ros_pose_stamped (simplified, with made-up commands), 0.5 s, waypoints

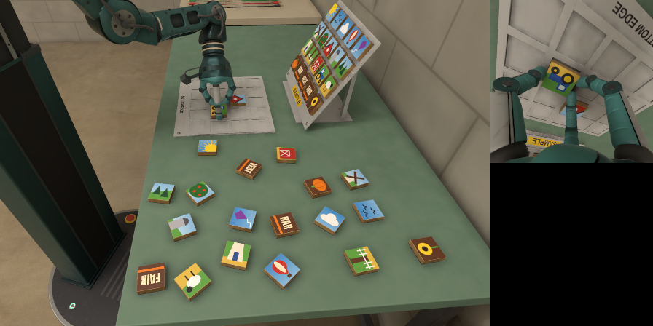R 316 296 845, 3 6 -100, -34 94 5, 42, tips 0 -52 154, 15 9 151, -16 9 152. Base. Camera 603 -464 1378, -19 70 -69, 96 27 1
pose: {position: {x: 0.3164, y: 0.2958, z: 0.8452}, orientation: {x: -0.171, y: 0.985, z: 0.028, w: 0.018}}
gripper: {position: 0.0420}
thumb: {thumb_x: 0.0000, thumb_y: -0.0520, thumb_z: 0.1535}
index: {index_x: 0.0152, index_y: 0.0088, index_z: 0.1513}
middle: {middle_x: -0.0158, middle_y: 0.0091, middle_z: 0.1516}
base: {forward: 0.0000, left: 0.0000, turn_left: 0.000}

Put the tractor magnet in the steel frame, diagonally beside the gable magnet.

pose: {position: {x: 0.3159, y: 0.2954, z: 0.8443}, orientation: {x: -0.171, y: 0.985, z: 0.028, w: 0.018}}
gripper: {position: 0.0459}
thumb: {thumb_x: 0.0000, thumb_y: -0.0620, thumb_z: 0.1536}
index: {index_x: 0.0143, index_y: 0.0084, index_z: 0.1510}
middle: {middle_x: -0.0142, middle_y: 0.0083, middle_z: 0.1508}
